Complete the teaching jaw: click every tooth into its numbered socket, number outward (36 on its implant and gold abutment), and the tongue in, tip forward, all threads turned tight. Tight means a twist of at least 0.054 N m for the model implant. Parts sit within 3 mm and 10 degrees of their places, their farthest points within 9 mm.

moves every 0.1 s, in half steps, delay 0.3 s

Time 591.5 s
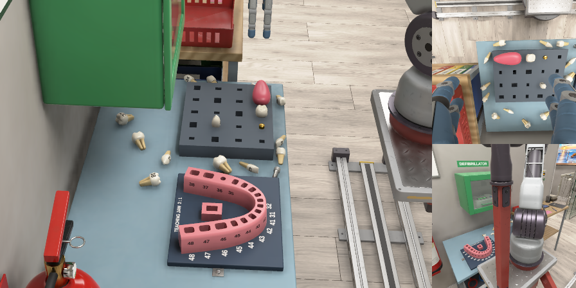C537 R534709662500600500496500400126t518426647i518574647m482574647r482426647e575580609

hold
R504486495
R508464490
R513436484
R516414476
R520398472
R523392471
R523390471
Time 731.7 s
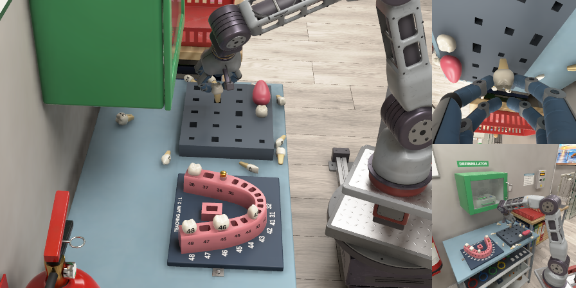C537 R506737628487587547407505464024t518480647i518520647m482511644r482489644e603661624

R489498376489450500500
R489500376490450502500
R489502374491448505500
R491502375493448506500
R491502375495450507500
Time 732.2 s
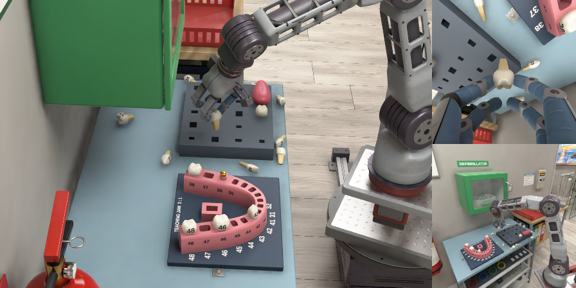C537 R503736595470591529432501426024t518480647i518520647m482511644r482489644e605661618

R491504375498450510500
R492506373499450513500
R494504374500450515500
R494506374501450518500
R493506376503452519500
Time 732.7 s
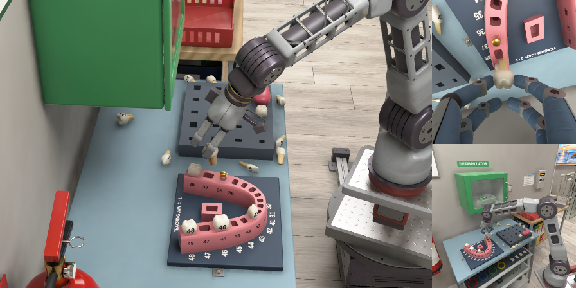C537 R500737560455589508473495404024t518480647i518520647m482511644r482489644e604663610

R495510383505456519500
R497514399505462519500
R498528436502476512500
R498538473500490504500
R500526494
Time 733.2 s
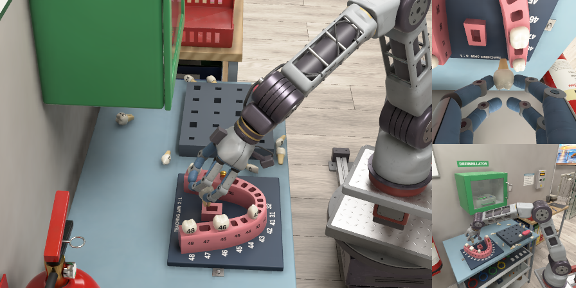C537 R499739528441580490516499401024t518480647i518520647m482511644r482489644e601667599

R500508500
hold
hold
R500508500t500510496i500484494m500495498r500504498
R500518500503498499500t500521491i500470486m500481491r500519491
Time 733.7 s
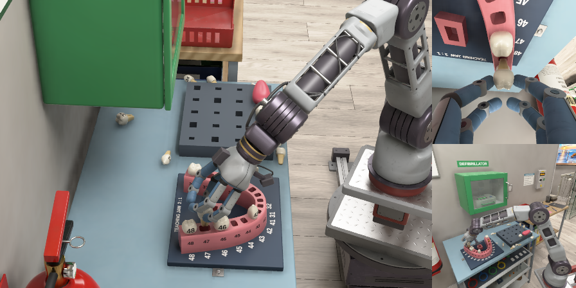C537 R499744524440579487520499402024t518480647i518520647m482511644r482489644e600668597

R500526500504498500500t500532483i500456473m500468479r500532479
R500530500t500535480i500452467m500468477r500532477
R500530500t500535480i500451467r500532477
R500528500r500531478
R500524500
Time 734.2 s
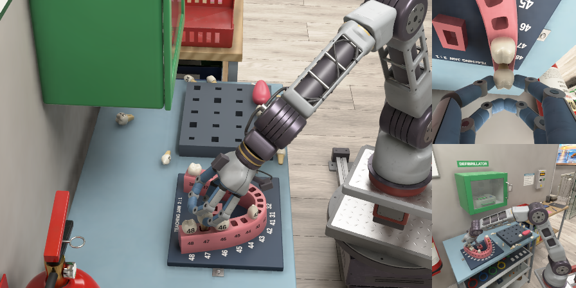C537 R499749524440579488521501402021t518482646i518519647m482505641r482495641e599669596

R500518500
R500518500
R500524500
R500528500
R498530499
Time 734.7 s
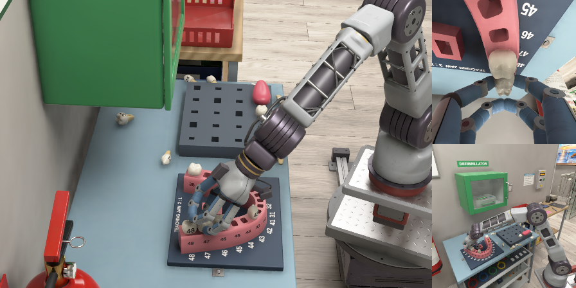C537 R499753524440579488521500402021t518482646i518519646m482505641r482495641e598670595

hold
hold
hold
R500516500t501528487i500461479m500475485r500524485
R500504500t500510497i500485496m500491496r500509496
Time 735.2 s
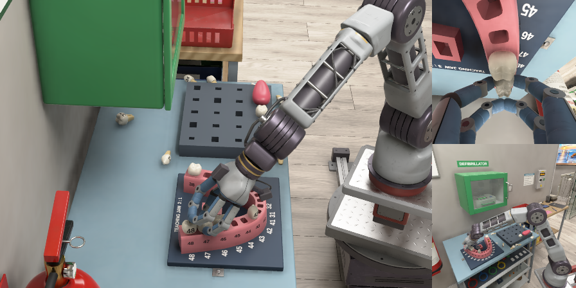C537 R499753524440579487521500402021t517481646i518519646m482505641r482495641e598670595

R498500499t500499500i500500501m500499500r500501500
R498498499m500500499r500500499
R500498500t500500499i500501499m500500499r500500499
Rt500500499i500501499m500500499r500500499
Rt500498499i500502499m500502500r500498500
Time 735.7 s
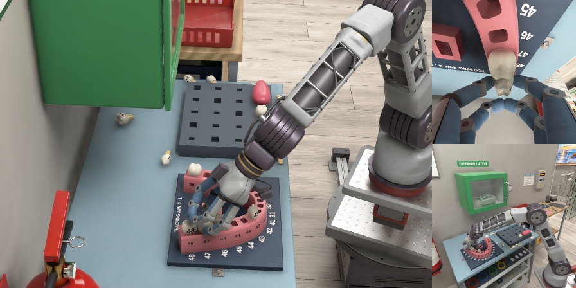C537 R499753524441580488521501402025t517479647i518520647m482506642r482493642e598670595

Rt500493500i500506500m500510502r500490502
Ri500507500m500515503r500485503
R500488500t501496501i500504501m500515504r500485504
R500466500t501500501i500501500m500511503r500489503
R498452514t501503500i500496500m500503502r500497502
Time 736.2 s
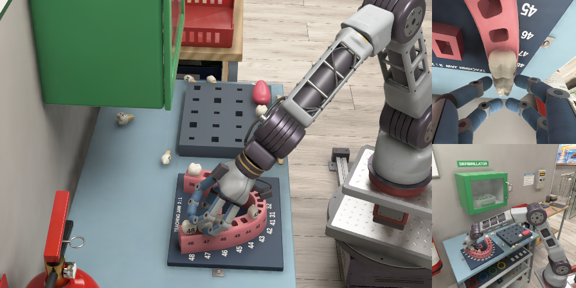C537 R499753524440579488521501402036t517473646i518525646m482515643r482485643e598670595

R496452546501498498500t500505500
R495454576502494494500t500508498i500488497m500488497r500511497
R496456598505490493500t500501500i500499500m500499500r500501500
R500464608508488492500t500500501
R504474614510486491500t500498501
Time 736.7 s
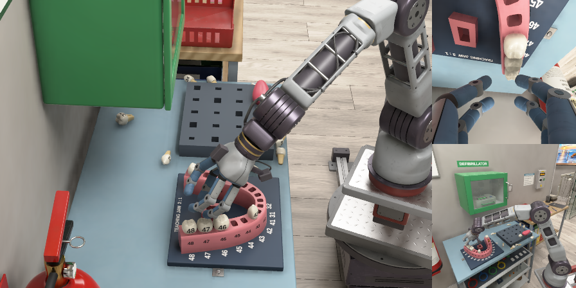C537 R498742533442580487523501403029t518477646i518522646m482521646r482479646e602666603

R509486614512484488500i500502501
R513494614514480488500
R515502615515478491500
R517504615515476495500
R515504615513476499500
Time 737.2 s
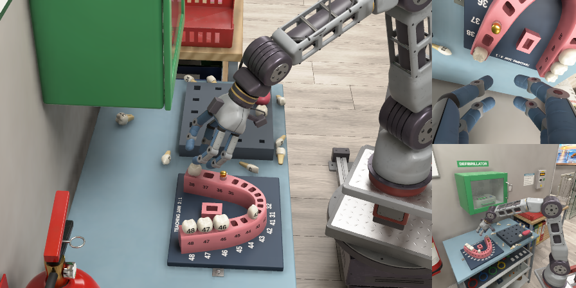C537 R500736563451586487537507407030t518477647i518523647m482522646r482478646e610660618

R511502615509476504500
R501504617507478505500
R488506616502480505500
R478512614498484504500
R469518615498486499500
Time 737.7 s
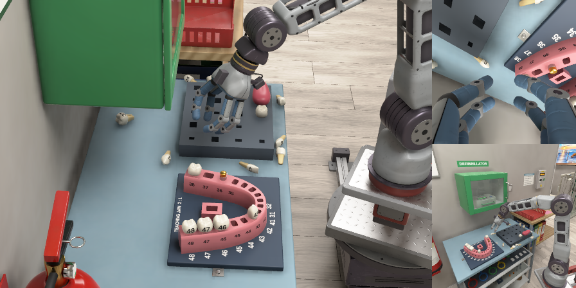C537 R503737594454587484556515419030t518477647i518523647m482522646r482478646e620657629

R464526613500488496500
R457534608499488491500
R453538604502488486500
R448542600505486483500
R444542594510484480500
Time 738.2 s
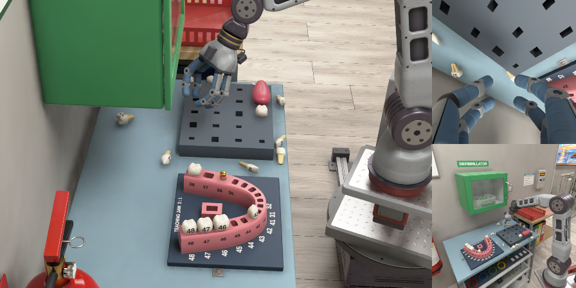C537 R494742624458588476567512427030t518477647i518523647m482522646r482478646e610659634

R438544587516480478500
R433542574519478475500
R433536557523476477500
R437526541524474480500
R444518526523474481500
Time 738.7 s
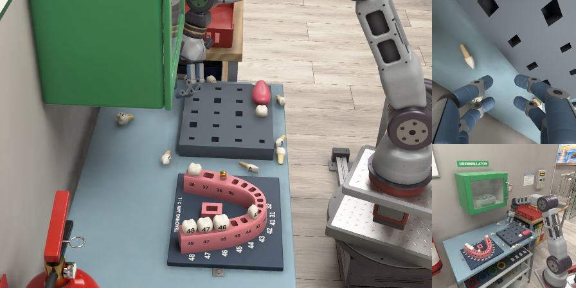C537 R479754648480596480580504440030t518477647i518523647m482522646r482478646e581671643

R456518516517480485500
R475524507510488491500
R490522504
R496512500
hold
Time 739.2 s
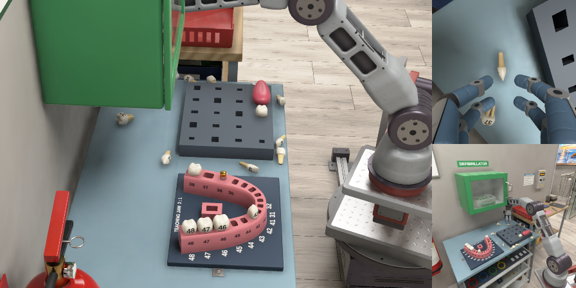C537 R467760656498600494590499457030t518477647i518523647m482522646r482478646e561686644

hold
hold
R503510499500498500500
R503522497
R503528497
R503528499t500502500i500497500m500499500r500501500
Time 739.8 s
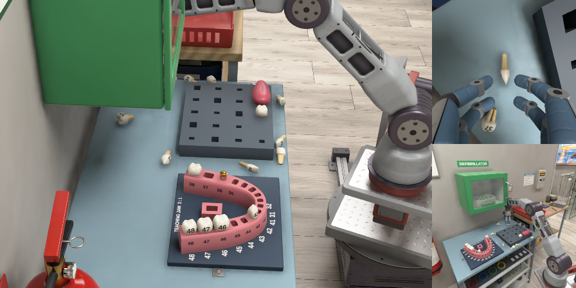C537 R466762656498600495591500458030t518477647i518523647m482522646r482478646e560687644

R500526500t500505500i500494500m500495500r500505500
R500524500t500509500i500491500m500492500r500508500
R500516500t500505500i500494500r500510500
R500506500t500505500i500494500m500495500r500505500
Rt500502500i500498500m500498500
